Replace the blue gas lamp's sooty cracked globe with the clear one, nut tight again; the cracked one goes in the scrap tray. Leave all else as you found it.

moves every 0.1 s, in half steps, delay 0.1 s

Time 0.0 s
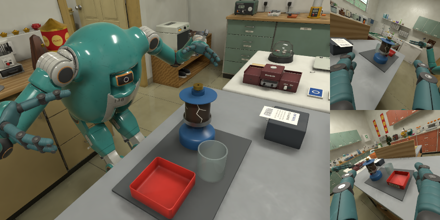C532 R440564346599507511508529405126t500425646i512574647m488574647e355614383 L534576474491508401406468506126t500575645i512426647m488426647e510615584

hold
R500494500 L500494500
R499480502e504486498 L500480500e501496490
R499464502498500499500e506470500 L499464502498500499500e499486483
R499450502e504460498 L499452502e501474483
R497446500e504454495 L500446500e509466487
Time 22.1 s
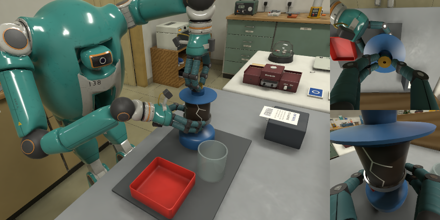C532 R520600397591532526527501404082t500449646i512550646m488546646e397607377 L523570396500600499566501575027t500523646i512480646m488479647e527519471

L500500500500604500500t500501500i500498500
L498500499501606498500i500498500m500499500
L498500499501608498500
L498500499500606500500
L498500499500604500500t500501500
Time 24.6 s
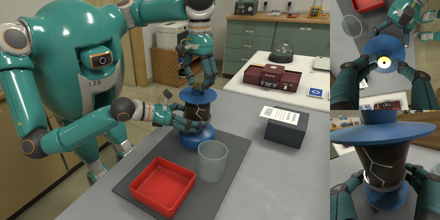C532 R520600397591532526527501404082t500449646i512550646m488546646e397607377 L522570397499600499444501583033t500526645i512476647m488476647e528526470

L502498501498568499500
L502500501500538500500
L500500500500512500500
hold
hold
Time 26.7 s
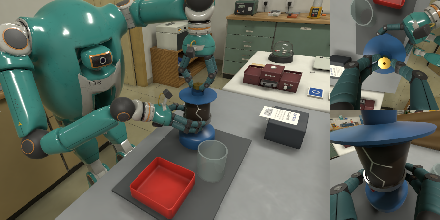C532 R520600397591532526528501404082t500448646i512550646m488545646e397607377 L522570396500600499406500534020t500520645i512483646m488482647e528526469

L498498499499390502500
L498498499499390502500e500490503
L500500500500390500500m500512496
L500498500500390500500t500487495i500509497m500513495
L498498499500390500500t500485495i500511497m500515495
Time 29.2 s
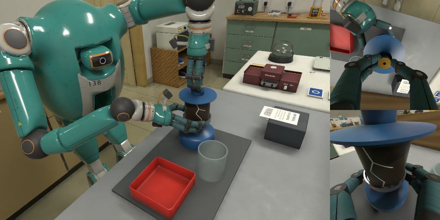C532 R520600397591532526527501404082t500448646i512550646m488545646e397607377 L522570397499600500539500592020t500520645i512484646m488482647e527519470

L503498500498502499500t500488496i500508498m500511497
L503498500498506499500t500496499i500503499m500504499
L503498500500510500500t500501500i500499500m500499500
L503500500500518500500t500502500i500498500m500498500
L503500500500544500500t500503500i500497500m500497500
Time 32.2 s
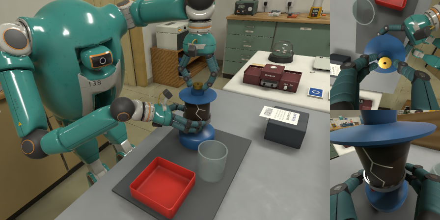C532 R520600397591532526527501404082t500448646i512550646m488545646e397607377 L522570396499600499408500540033t500526646i512476647m488476647e528526470

L502500501500606500500
L500500503500604500500
L500500503500588500500
L500500500500570500500
L500500500500540500500
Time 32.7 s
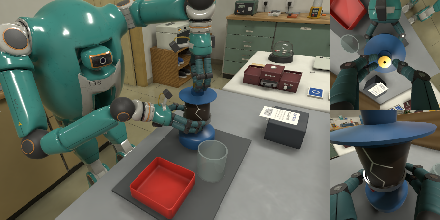C532 R520600397591532526527501404082t500448646i512550646m488545646e397607377 L522570397499600499485501599033t500526646i512476647m488476647e528526470

hold
hold
hold
L500500500501502498500t500494500i500505500m500506500
L499502502501506498500
L497502500501508498500t500494500i500505500m500506500
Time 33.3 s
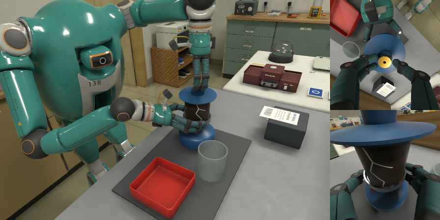C532 R520600397591532526527501404082t500448646i512550646m488545646e397607377 L523570397499600499497501600031t500525646i512477647m488476647e528527470

Lt500494500i500505500m500506500
Lt500499500i500501500m500502500
Lt500493498i500504499m500506498
L500500500500488500500t500487495i500509497m500510496
L500500500499466502500t500482492i500512495m500513494
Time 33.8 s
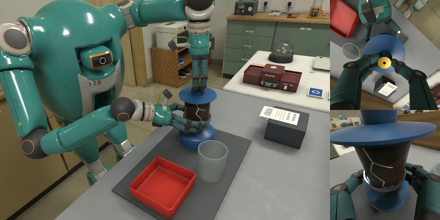C532 R520600397591532526527501404082t500448646i512550646m488545646e397607377 L522570397500600500500500600022t500520646i512480647m488481647e528527470

L500500500499442502500
L500500500500416500500t500482493i500512496m500513495
L498498499500402500500t500483493
L498498499500396500500
L500498500500396500500
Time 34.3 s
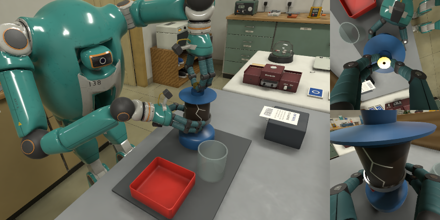C532 R520600397591532526527501404082t500448646i512550646m488545646e397607377 L522570397500600500443500582019t500518645i512482646m488482646e528526470

L500498500500396500500
L500498500498398499500
L500498500498396499500
L500498500499396502500
L500498500499396502500e500490500
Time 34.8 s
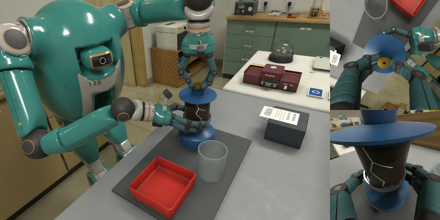C532 R520600397591532526528501404082t500448646i512550646m488545646e397607377 L522570396500600499400500499019t500518645i512482646m488482646e528526470

L500498500500396500500
L500498500500396500500
L500498500500396500500
L500498500499396502500
L500498500499396502500
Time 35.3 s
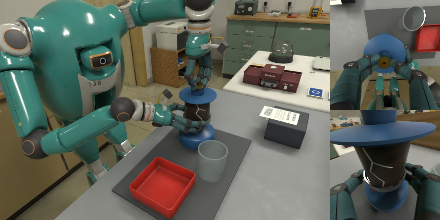C532 R520600397591532526528501404082t500448646i512550646m488545646e397608376 L522570396500600499445500416019t500518645i512482646m488482646e528524470

L500498500500396500500
L500498500500396500500
L500498500500396500500
L500498500499396502500
L500498500499398502500
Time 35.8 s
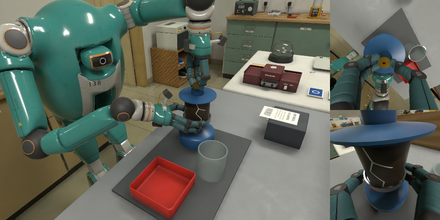C532 R520600397591532526528501404082t500448646i512550646m488545646e397608376 L522570396500600500539500408019t500518645i512482646m488482646e528523470

L499498502500396500500
L499498502500396500500
L499498502500396500500
L499498502500398500500
L499498502500396500500e498484503
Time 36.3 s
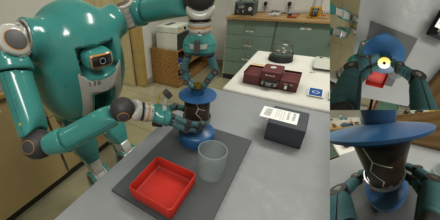C532 R520600397591532526527501404082t500448646i512550646m488545646e397608376 L523570396500600500598500480019t500518645i512482646m488482646e528522470

L499498502499396502500
L500498500497396500500
L499498502500396500500
L499498502500406500500
L500498500500422500500
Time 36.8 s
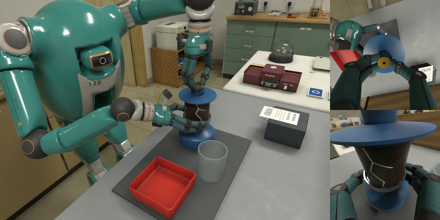C532 R520600397591532526527501404082t500448646i512550646m488545646e397607376 L522570397500600499578501562019t500518645i512482646m488482646e527519471

L500498500500446500500
L500498500500476500500
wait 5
L500496500
hold
hold
L500496500500502500500t500491497i500507498m500507498
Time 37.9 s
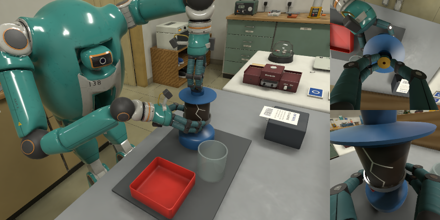C532 R520600397591532526528501404082t500448646i512550646m488545646e397607376 L522570397500600500539500592019t500518645i512482646m488482646e527518471

L500496500500504500500t500499500i500501500m500501500
L500496500500508500500t500502500i500499500m500499500
L500498500500516500500t500503500i500497500m500497500
L502498501500542500500t500503499i500496499m500496499
L502500501500568500500t500505500i500495500m500495500
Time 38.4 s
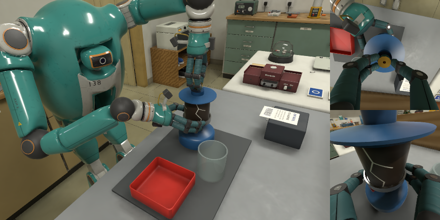C532 R520600397591532526528501404082t500448646i512550646m488545646e397607376 L522569397500600500545501589024t500521646i512480647m488481647e527518471

L500502500500586500500t500504500i500497500m500496500
L501502498500596500500
L501500498500600500500t500501500
L500500500500602500500
L500500500501600498500
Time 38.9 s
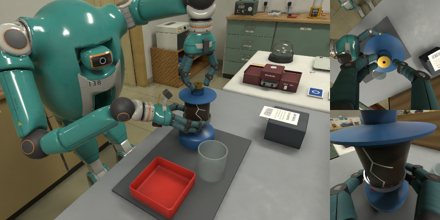C532 R520600397591532526527501404082t500448646i512550646m488545646e397607377 L523569396499600499598501522033t500525646i512476647m488476647e527520471

L498500499500600497500
L498498499498600499500
L500500500500602500500
L500500500500602500500
L498500499500600500500
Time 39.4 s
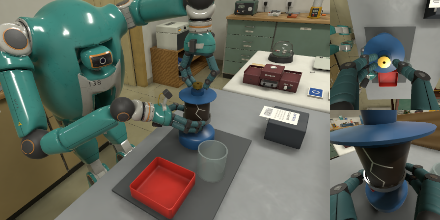C532 R520600397591532526527501404082t500448646i512550646m488545646e397607376 L523569396500600499580500440033t500525646i512476647m488476647e528522470

L498498499501600498500
L498498499501600498500
L497500500500602500500
L499500502500602500500
L499500502498602499500
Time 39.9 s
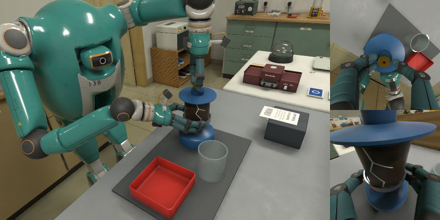C532 R520600397591532526528501404082t500448646i512550646m488545646e397607376 L522569396499600499489499401033t500525646i512476647m488476647e527523470

L499500502498598499500
L499500502500582500500
L500500500500564500500
L500500500500536500500
L500500500500512500500
